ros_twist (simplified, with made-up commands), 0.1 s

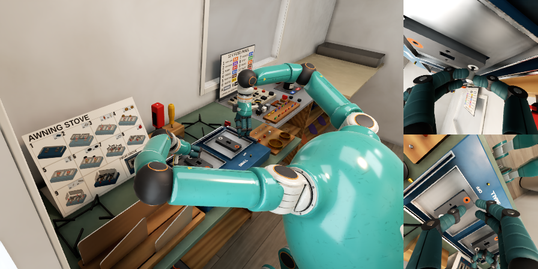R 449 -26 153, -8 4 -100, -91 39 9, 16, tips 0 -17 146, 12 16 146, -12 15 147. L 522 184 94, 19 -70 -69, 86 46 -23, 11, tips 0 12 129, 12 -11 131, -12 -21 133. Base. Camera -137 725 752, 62 -56 -55, -64 -76 5

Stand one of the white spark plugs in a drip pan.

right_twist: {linear: {x: 0.000, y: 0.000, z: 0.000}, angular: {x: 0.00, y: 0.00, z: 0.00}}
right_gripper: {position: 0.016}
right_thumb: {thumb_x: 0.000, thumb_y: 0.000, thumb_z: 0.000}
right_index: {index_x: 0.000, index_y: 0.000, index_z: 0.000}
right_middle: {middle_x: 0.000, middle_y: 0.000, middle_z: 0.000}
left_twist: {linear: {x: 0.000, y: 0.000, z: -0.010}, angular: {x: 0.00, y: 0.00, z: 0.00}}
left_gripper: {position: 0.008}
left_thumb: {thumb_x: 0.000, thumb_y: 0.000, thumb_z: 0.000}
left_index: {index_x: 0.000, index_y: 0.000, index_z: 0.000}
left_middle: {middle_x: 0.000, middle_y: 0.000, middle_z: 0.000}
cmd_vel: {linear: {x: 0.000, y: 0.000}, angular: {z: 0.00}}
